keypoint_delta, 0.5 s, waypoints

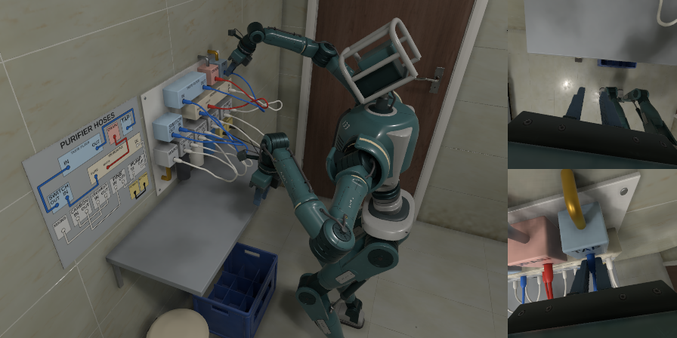R -97 537 1519, -52 82 24, 40 -2 92, 13. L 27 716 909, -18 98 11, 52 0 86, 28. Base. Camera 1763, 1 56 83, 100 -1 0

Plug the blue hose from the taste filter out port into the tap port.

R501501500501496513491497490 L498501501500500499500500499 B500500500
